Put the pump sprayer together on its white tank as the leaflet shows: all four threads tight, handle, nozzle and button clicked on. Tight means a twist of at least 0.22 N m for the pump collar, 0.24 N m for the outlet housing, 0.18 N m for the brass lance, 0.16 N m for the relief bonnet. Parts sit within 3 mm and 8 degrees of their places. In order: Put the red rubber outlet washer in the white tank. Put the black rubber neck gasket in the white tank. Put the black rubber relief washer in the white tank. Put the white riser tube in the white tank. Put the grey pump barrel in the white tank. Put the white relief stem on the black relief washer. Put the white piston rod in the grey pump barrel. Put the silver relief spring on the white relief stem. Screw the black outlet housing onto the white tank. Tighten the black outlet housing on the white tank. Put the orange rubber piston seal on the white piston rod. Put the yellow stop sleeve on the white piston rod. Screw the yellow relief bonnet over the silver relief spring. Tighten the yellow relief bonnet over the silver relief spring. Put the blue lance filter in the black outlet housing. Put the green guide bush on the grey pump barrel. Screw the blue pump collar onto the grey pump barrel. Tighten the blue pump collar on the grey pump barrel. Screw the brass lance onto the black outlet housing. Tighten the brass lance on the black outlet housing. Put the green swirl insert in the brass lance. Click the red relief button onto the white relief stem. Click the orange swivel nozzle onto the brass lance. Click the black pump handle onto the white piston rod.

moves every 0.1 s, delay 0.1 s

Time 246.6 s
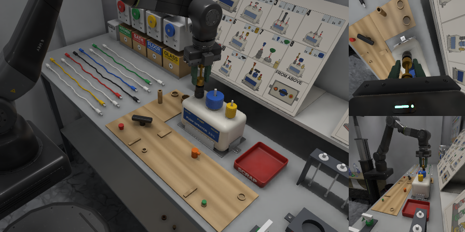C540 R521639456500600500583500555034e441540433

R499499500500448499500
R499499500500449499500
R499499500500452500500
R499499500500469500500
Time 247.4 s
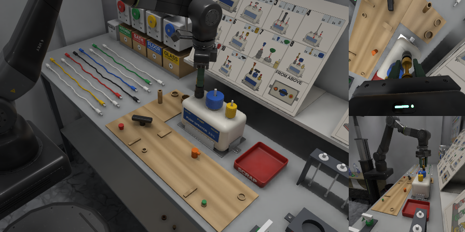C540 R522639456501600500514499599034e441540433

R498499500499457500500
R499499500500449500500
R499499499500449500500
R499499499500448500500
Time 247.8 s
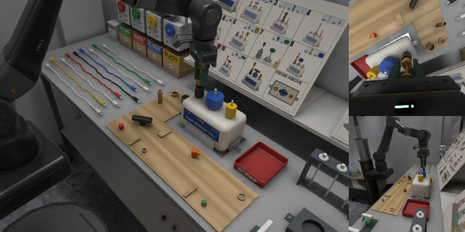C540 R521639456500600500449500586034e441540433

R499499500500448499500
R499499500500448499500
R498499500500448500500
R499499500499448500500
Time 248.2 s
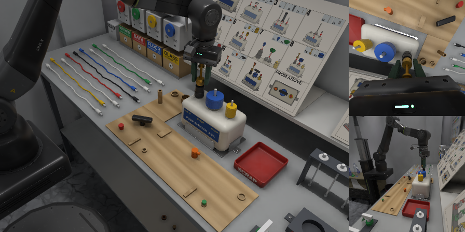C540 R521639456501600501406501535034e441540433

R499499500499448500500
R499499500500448500500
R499499500500452500500
R499499500500470499500
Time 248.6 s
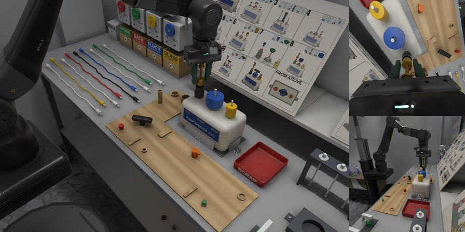C540 R522639456500600500408500461034e441540433

R498499500500488499500
hold
R499499500500500500493
hold
